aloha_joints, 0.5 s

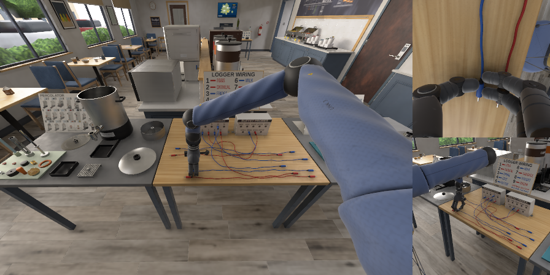R joints 99 11 -119 101 -60 10 -4, 671 73 5, -10 4 -99, -99 -5 10, 4, tips 0 -15 159, 15 10 161, -15 12 161. Torso joints 685. Base. Camera 143 -3 711, 77 0 -64, 0 -100 0
[1.734, 0.193, -2.076, 1.759, -1.047, 0.169, -0.071, 0.02, 0.000, -0.015, 0.159, 0.015, 0.010, 0.161, -0.015, 0.012, 0.161, 0.685, 0.000, 0.000, 0.000]

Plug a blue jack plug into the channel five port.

[1.733, 0.193, -2.076, 1.758, -1.047, 0.169, -0.071, 0.00, 0.000, -0.012, 0.157, 0.015, 0.005, 0.159, -0.015, 0.010, 0.158, 0.685, 0.000, 0.000, 0.000]
